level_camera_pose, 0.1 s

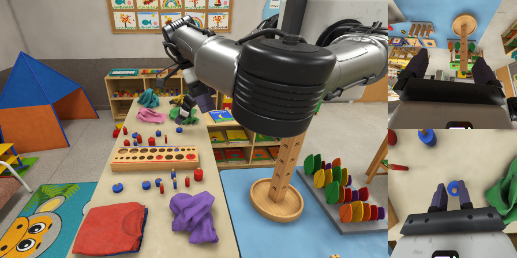R -103 674 1230, -50 87 -2, -4 0 100, 26. L 40 227 543, 40 91 -4, 10 0 100, 94. Base. Camera 754, 0 51 86, 100 0 0
R474668557450587498496500600026 L510557386540591496510500600094 B500500500

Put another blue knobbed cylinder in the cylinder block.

R474669558450587498496500600026
